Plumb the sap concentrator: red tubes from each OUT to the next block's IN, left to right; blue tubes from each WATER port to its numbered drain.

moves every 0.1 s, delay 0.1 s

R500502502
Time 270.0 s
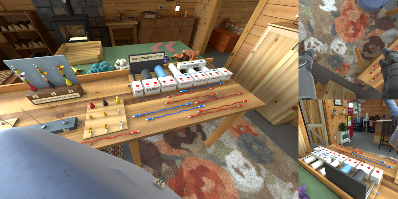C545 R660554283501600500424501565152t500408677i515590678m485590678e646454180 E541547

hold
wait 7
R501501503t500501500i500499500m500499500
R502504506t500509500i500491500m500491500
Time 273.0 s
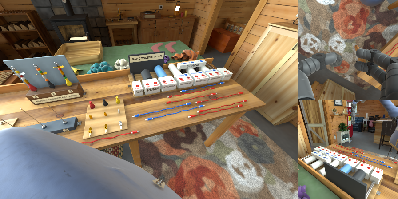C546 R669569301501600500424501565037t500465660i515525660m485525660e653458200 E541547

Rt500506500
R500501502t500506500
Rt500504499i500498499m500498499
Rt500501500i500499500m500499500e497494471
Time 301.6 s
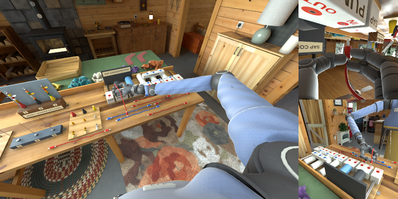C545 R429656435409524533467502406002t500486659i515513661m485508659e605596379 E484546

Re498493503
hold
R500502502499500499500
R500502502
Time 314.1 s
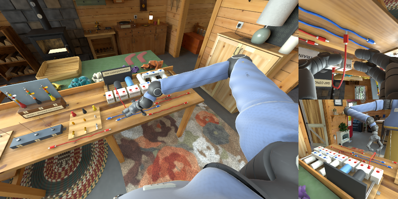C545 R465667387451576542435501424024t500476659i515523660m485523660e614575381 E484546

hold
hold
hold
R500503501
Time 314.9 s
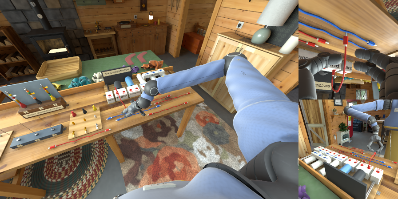C545 R464668386454578542435502424024t500476659i515523660m485523660e609574383 E484546

R501503501
hold
hold
R500505503
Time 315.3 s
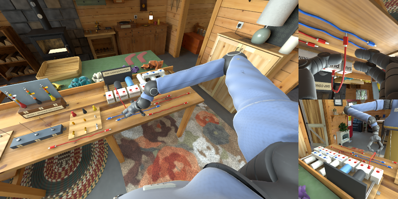C545 R464668386454578542435502424024t500476659i515523660m485523660e609573383 E484546

R498509505502500501500
R495518508505500503500
R492527512507499505500
R492530513507499505500
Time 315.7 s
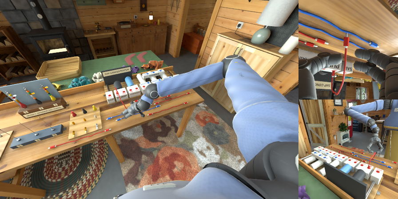C545 R462673389452575545435504424024t500476659i515523660m485523660e610577383 E484546

R493526513506499504500
R493520511504499503500
R493514509m500499500e490505502
R495509506501500501500t500505500i500496500m500495500
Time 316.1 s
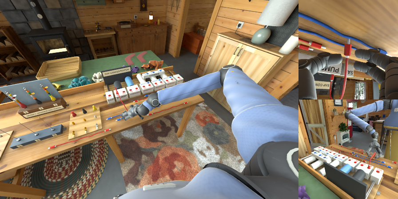C545 R459682394448570550435507424024t500476659i515523660m485523660e611588379 E484546

R497507504
R499505502i500496500m500495500
Rt500503500i500496500m500495500
Rt500503500i500496500m500495500
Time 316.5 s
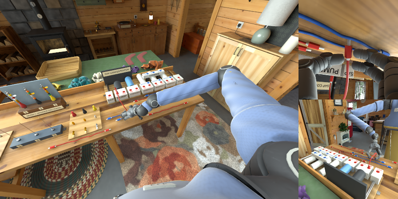C545 R458684395448569551435507424015t500480659i515519660m485518660e609589380 E484546

Rt500503500i500496500m500495500
Rt500504500i500496500m500495500
Rt500499500i500501500m500495500
Ri500501500m500494499
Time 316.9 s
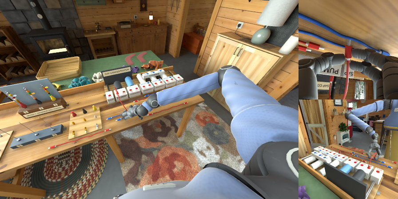C545 R458684395448569551435507424009t500483659i515515660m485513661e610589380 E484546

Rm500494499
Rm500494499
Rm500495499
Rm500495499
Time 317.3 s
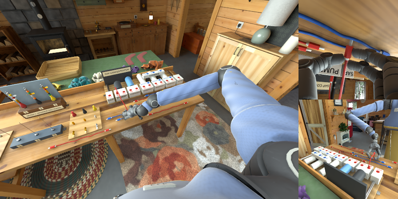C545 R458684395448569551435507424009t500481659i515517660m485508660e610589380 E484546

Rt500506497i500496498m500497498
Rt500513493i500490496m500492495
Rt500520488i500485492m500487491
Rt500520487i500484491m500486490
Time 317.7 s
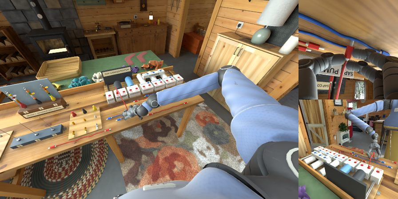C545 R458684395448569551435507424005t500483658i515516660m485505659e610589380 E484546

R501502502t500520488i500483491m500485491
Rm500485491
Rt500519488i500482491
R500502501t500520487i500481490m500484490
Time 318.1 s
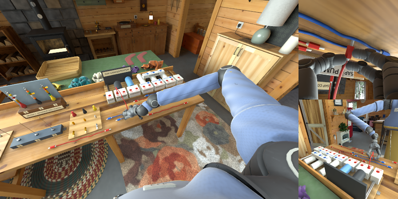C545 R458684395448569551435507424003t500485658i515516660m485505659e610589380 E484546

hold
R500500501
R499496502
R496492505500501501500
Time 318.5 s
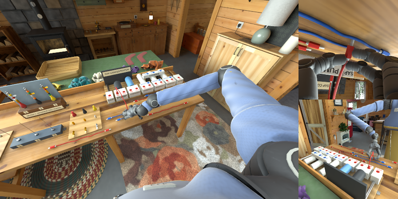C545 R457683395448569551435507424002t500485658i515516660m485504659e609589380 E484546

R491487508501503501500
R482482515503506502500
R472477522506509504500e465496514
R465477526507511505500e454500514
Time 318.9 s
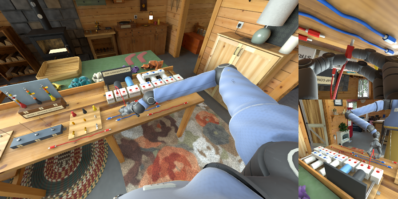C545 R451675400450566556430507429002t500485658i515516660m485504659e605588382 E484546

R461477529508513506500e449505513
R459477531509514507500e446510510
R459478532509515507500e443511509
R460479532509514506500
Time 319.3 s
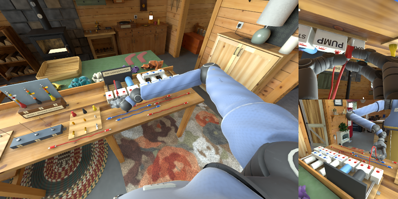C545 R435664413457554572418508444002t500485658i515516660m485504659e588590387 E484546

R461482533508513506500m500484490
R466488534507511505500
R472494533505508504500
R481499528503505503500
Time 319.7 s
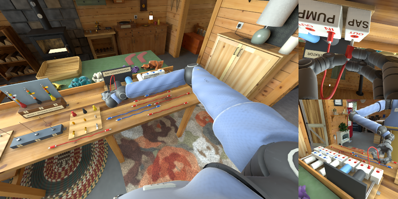C545 R420657427467543584409507460002t500485658i515516660m485504659e567592390 E484546

R489503522
R496504515
R499503510
hold
